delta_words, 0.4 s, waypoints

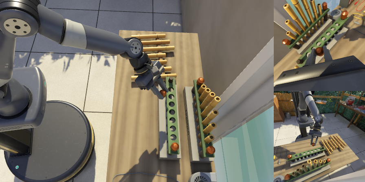R 122 737 363, 58 71 -41, -58 -1 -82, 27. Base. Camera 903, 3 89 45, 100 -3 0

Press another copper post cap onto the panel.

R right 37 up 13 away 70 ccw 2 close 26 B500500500
